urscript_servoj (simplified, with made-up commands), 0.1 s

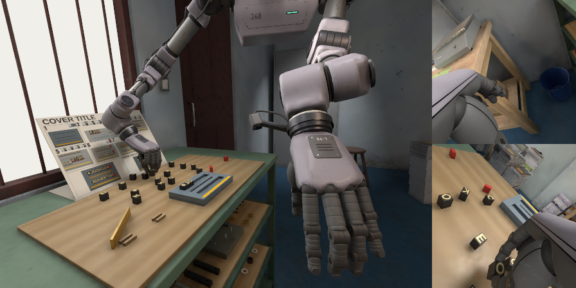R joints -25 49 88 91 -67 -105, 209 -458 56, 0 0 -100, 8 100 0, 6, tips 14 31 124, 22 60 126, 5 44 68, -11 40 61, -27 38 55. L joints 35 -18 41 152 42 -159, 622 -38 105, 0 0 -100, -100 0 0, 96, tips 15 12 123, 26 -105 124, 5 -106 125, -16 -106 122, -40 -102 103. Torso joints 678. Base. Camera 890 -128 292, -97 -12 -21, -12 99 -5
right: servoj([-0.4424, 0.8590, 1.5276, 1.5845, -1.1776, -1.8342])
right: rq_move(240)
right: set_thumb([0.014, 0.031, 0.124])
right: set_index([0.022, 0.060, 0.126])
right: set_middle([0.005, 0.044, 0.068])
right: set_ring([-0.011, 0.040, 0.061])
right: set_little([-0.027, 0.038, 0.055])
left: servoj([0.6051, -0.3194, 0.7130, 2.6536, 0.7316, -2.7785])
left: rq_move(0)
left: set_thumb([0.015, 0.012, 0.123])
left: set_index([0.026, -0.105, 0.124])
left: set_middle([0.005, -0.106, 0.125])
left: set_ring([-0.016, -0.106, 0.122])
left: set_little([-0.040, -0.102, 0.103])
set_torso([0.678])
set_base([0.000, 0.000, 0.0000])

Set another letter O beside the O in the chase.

right: servoj([-0.5233, 0.9448, 1.6571, 1.6385, -1.0919, -1.7269])
right: rq_move(255)
right: set_thumb([0.017, 0.043, 0.120])
right: set_index([0.021, 0.048, 0.121])
right: set_middle([0.005, 0.044, 0.065])
right: set_ring([-0.011, 0.040, 0.058])
right: set_little([-0.027, 0.038, 0.054])
left: servoj([0.6037, -0.3189, 0.7159, 2.6538, 0.7326, -2.7801])
set_base([0.000, 0.000, 0.0001])
